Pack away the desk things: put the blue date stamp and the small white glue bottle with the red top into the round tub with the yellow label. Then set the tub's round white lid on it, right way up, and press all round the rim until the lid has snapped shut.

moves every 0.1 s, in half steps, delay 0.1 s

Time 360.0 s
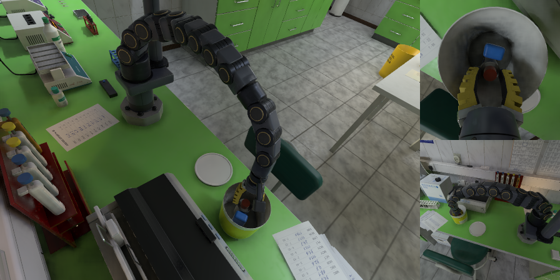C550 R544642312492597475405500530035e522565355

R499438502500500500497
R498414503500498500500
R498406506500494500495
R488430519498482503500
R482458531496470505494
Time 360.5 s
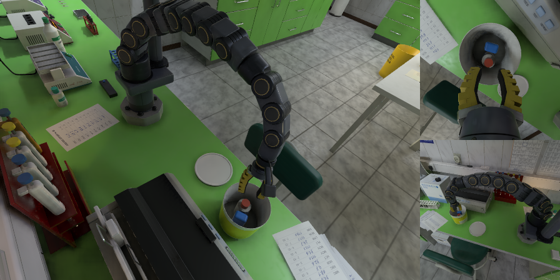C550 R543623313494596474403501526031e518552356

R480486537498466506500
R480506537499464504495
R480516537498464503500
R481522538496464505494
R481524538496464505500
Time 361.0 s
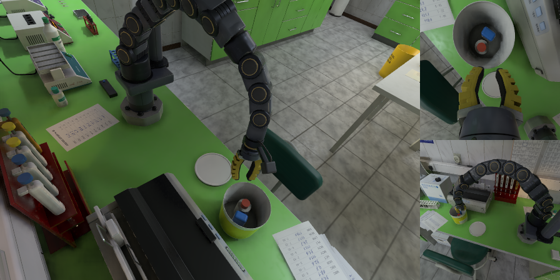C550 R538622324499595470400496493020e510541360

R477524538498466503494
R478526539498464503500
R480528540499464504494
R478530539499464504500
R480528537498466503496
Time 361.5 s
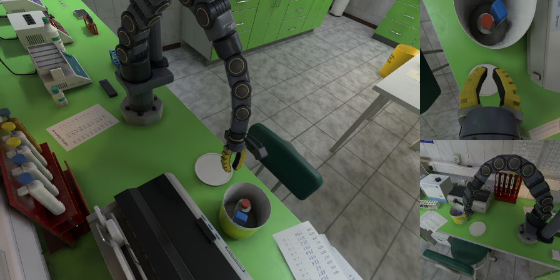C550 R532629335506595468409492459011e507540364

R478530539496466505500
R478534539496464505500
R480534540498464503500
R477534540499468504493
R482526531499474502500
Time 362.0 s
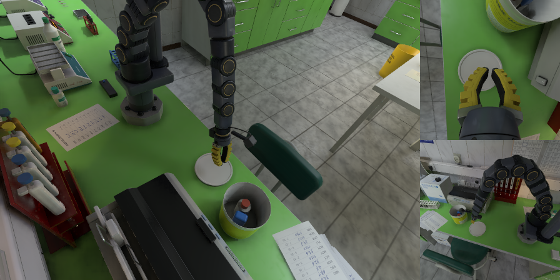C550 R526638346513594468428487432003e512544376

R486520522499480502500
R493510512
R501502506500496500500
hold
hold
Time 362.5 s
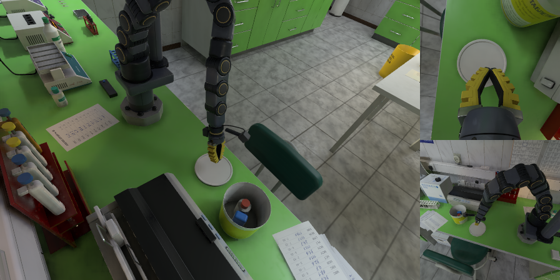C550 R524642351516594469437485424000e516550387

R500520500
R499542502
R499552502
R500554503
R498546503
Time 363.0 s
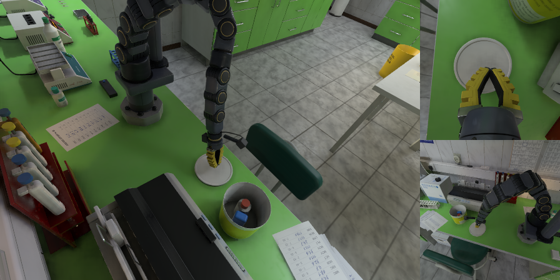C550 R524651351515594469437485423000e518559389

R497532500
R498516499
hold
hold
R509504522
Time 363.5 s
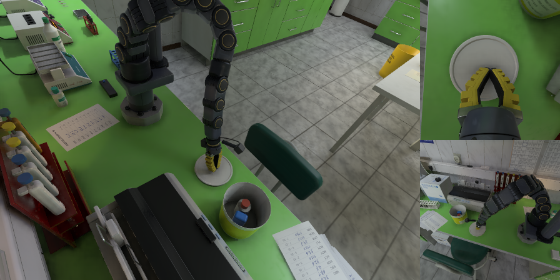C550 R523656351516594469437485424000e519567391

R520504543
R526506555
R527504560
R530506563
R530506560
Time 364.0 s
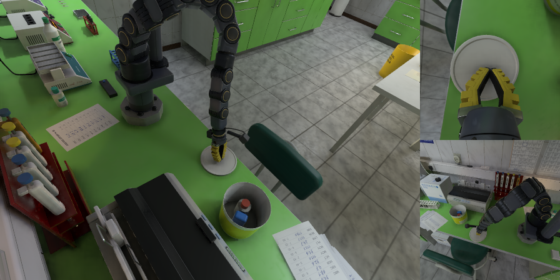C550 R529656364515594469437485424000e522566401

R526506555
R521506546
R512506527
hold
hold
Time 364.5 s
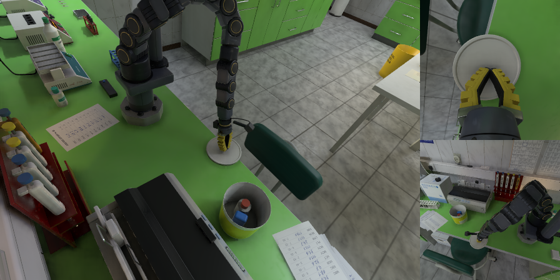C550 R534656375515594469437485424000e525565411

hold
R502488504494496505500
R502474511487492510510
R502470521482488517507
R501476528477486520510
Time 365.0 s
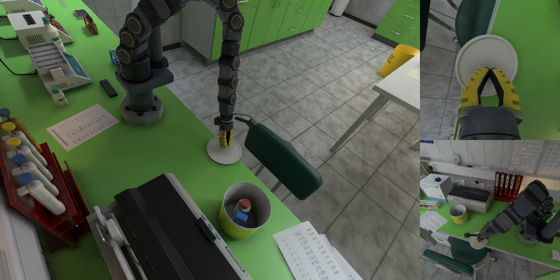C550 R534654376513593465440480423000e525563414

R502486537477484520500
R503494540477484520508
R502496541477486520500
R502496541477486520504
R504498541477484520500
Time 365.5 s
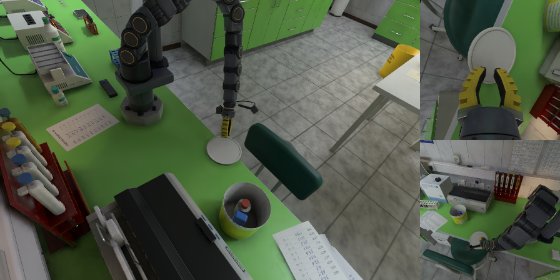C550 R534650387501584445460450423021e526562429

R503498540477484520500
R502504534477486520500
R501512528476486519506
R503520522477484520500
R501526516477486520500
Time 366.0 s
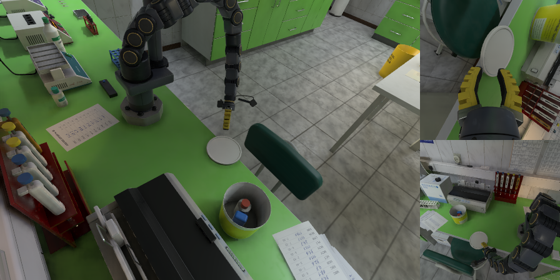C550 R535651396496569428483428432030e528569443

R500528507481488516500
R502522501487490510500
R500514497
hold
R500500500500500500500
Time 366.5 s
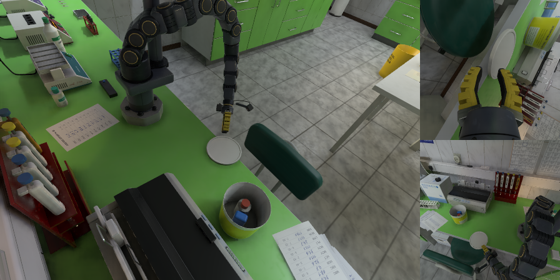C550 R535657397495559419496419441030e529580447

hold
R500502497
R498508486
R495514474500500500494
R494518471
R495518476
R498510486
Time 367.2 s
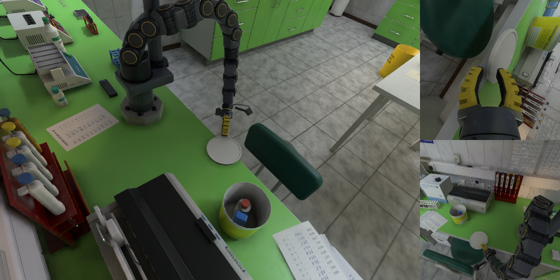C550 R534660392495559419497419441026e530583444

hold
hold
hold
R499500502500500500474
hold
hold
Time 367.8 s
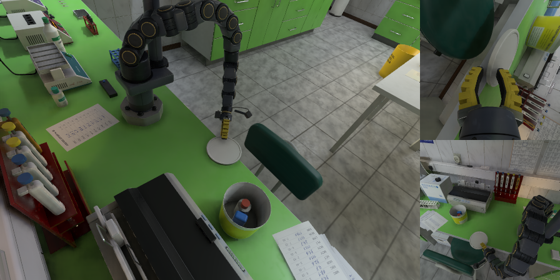C550 R534661391495559419497419441021e531584442

R502502501
hold
hold
R500492497496500499500
R500470493486500502500
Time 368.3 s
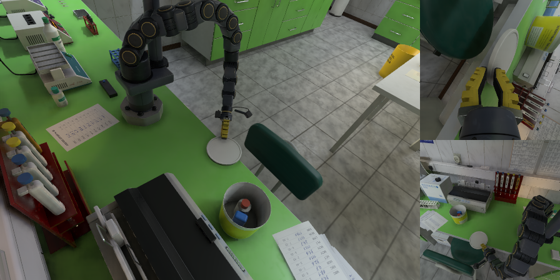C550 R534661391495558419497418442008e531584442

R501446488476500502500
R501428486469502502500
R502420477463502502500
R504414465462502504500
R508414453463500502500
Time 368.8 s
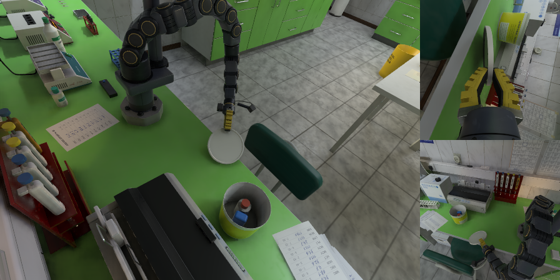C550 R534643386494534406498406466003e530580446

R508412439463500502500
R508418429466502502500
R509426422469502502500
R512444411475500504500
R513462400480500503500
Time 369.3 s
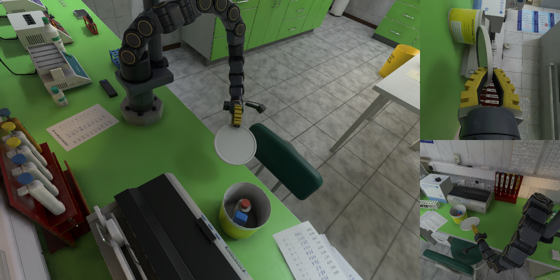C550 R537622367492504400499400496002e531575437

R514480395486500502500
R512494394490498500500
R513504392493498500500
R516506392494500501500
R514506405
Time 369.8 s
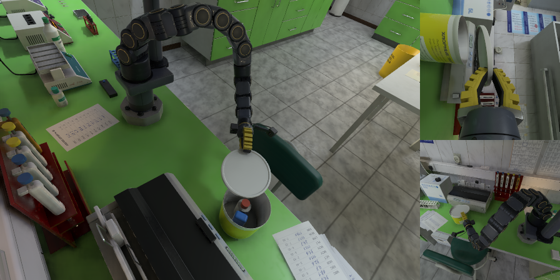C550 R541618338492493401500400507002e535578410

R509504424497498500500
R506504452
R503504480
hold
hold
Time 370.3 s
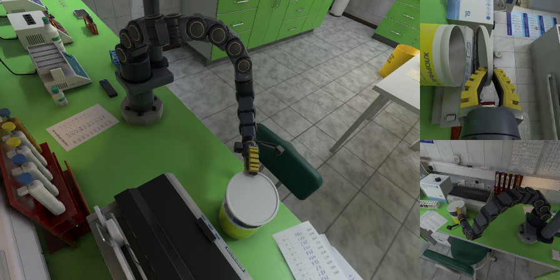C550 R543619324493491401501400509002e534581392

hold
R500516497508500496500
R499530494513500492500
R499534494512500494500
R500530497508500496500
R500518503
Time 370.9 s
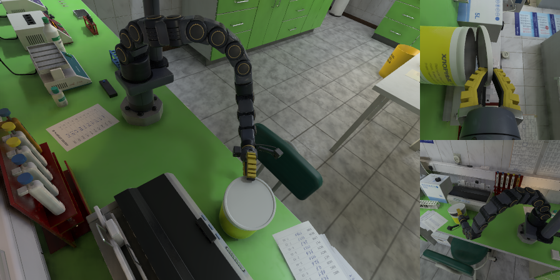C550 R543626323492500400497400501002e534582391

R502504507
R501500508503500500500
R501500508506500499500
R501500506518500499500
R500500503531500498510
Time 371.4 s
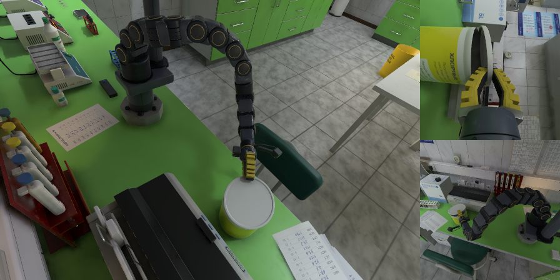C550 R543627324492504400496400497002e534582392

R500500503535500496508
R498502503534502498500
R500500503532500497500
R500500503532500497500
R500500503532500497500
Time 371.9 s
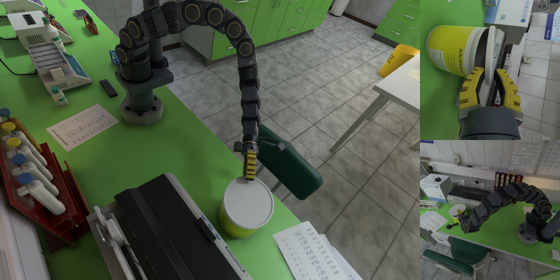C550 R543627325493534406494406466016e533568391

R499504504531500498500
R500506507518500499500
R500506507
R500510507
R501512508
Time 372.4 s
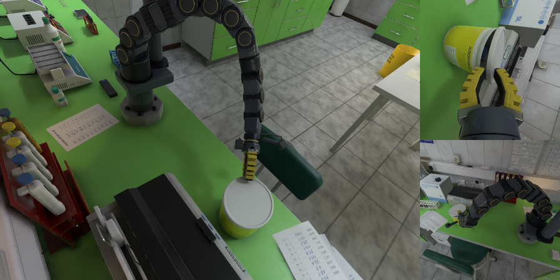C550 R543628327493550414493413451015e531560388

R500510510
R500508513500500500504
R503504520
R502500524
R500500517
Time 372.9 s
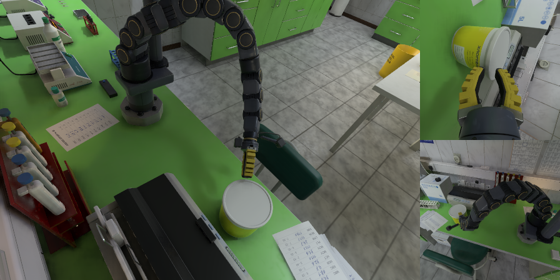C550 R544630331493550414493413451021e532562391

R501500506
hold
hold
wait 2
R499490502506504495497e494484501
R500478503514508488496e486462495
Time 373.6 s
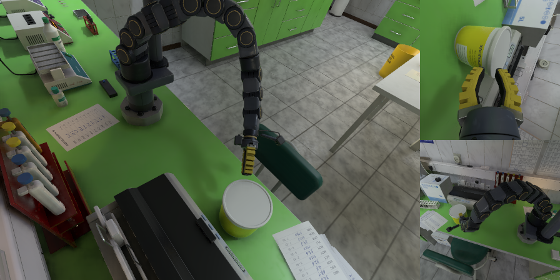C550 R544630332493550414493413451021e532562393

R500470503520510483500
R500468503524512481496
R498466499527514480500
R500470493527512480495
R499478482526512479500
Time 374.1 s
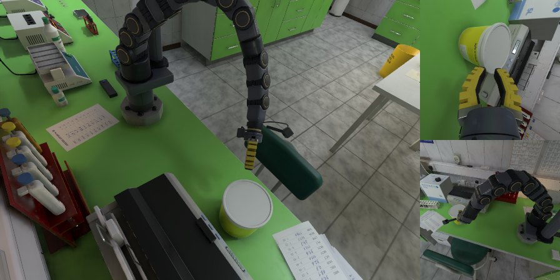C550 R544622333494567426474427437017e526547387

R497486470527514478495
R494496461526514479500
R494504451526514479497
R495504446526512479500
R494504448526512479500
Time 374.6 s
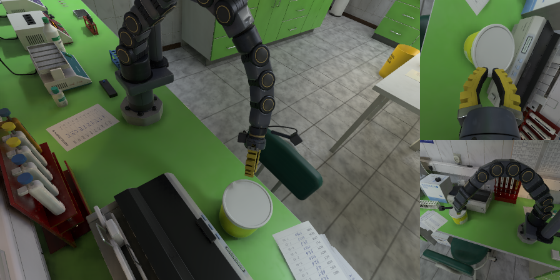C550 R543619323501583445453452426008e515540369

R497504448526512479500
R496510449526512479492
R496526459520510483500
R497542470514506488500
R499542484
